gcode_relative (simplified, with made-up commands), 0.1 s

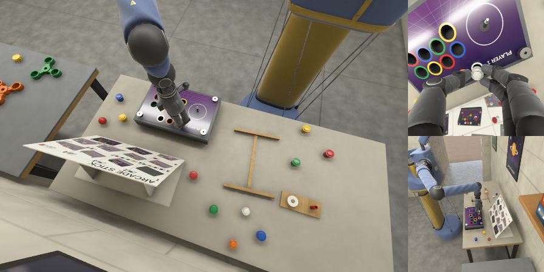R 686 -438 102, -1 0 -100, 42 91 -1, 18, tips 0 -21 176, 15 20 178, -15 19 178. Base. Camera 971 -183 765, -36 -17 -92, -40 92 -1

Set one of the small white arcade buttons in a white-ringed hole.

G91 G1 X0.0 Y0.7 Z-2.4 A0.0 B0.0 C0.0 S2.8
